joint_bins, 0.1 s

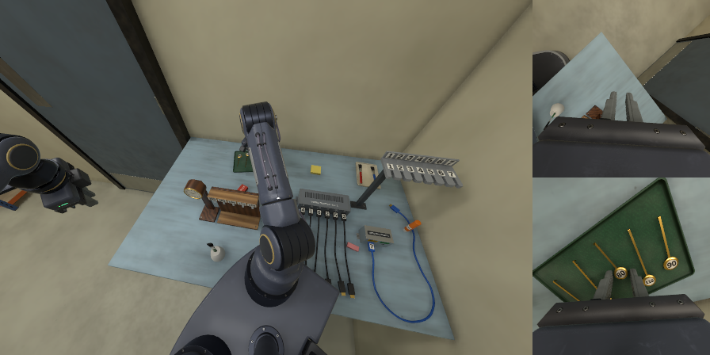R joints 28 53 -23 64 3 51 35, 485 -561 16, 0 -2 -100, 97 23 0, 31. L joints 1 43 54 76 -58 82 -54, 543 37 323, 28 -3 -96, 92 -29 28, 16. Torso joints 555. Base. Head -53 53. Camera 19 -60 741, 36 -48 -80, -79 -61 0

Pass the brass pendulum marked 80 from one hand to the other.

128 128 128 128 128 128 128 0 128 128 128 128 128 128 128 36 128 128 128 128 128 128
